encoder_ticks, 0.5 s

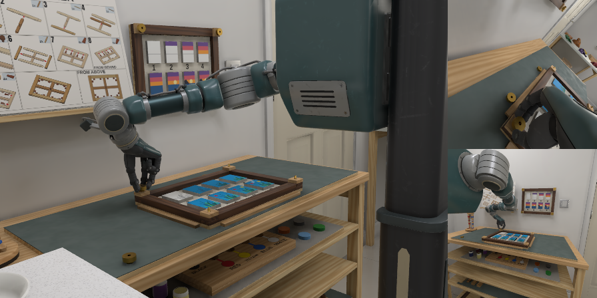R joints 74 -9 -91 57 52 -111 139, 568 94 66, 0 1 -100, 26 -97 0, 18, tips 14 30 125, 24 63 125, 6 63 125, -10 42 56, -22 41 51. Torso joints 700. Base. Camera -318 698 357, 68 -71 -19, -73 -69 -4
2887,1949,1018,2698,2635,780,3629,18,14,30,125,24,63,125,6,63,125,-10,42,56,-22,41,51,700,0,0,2048

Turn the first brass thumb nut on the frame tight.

2899,2004,987,2817,2603,836,3521,19,15,29,125,24,65,125,6,64,125,-10,41,56,-22,42,52,700,0,0,2048
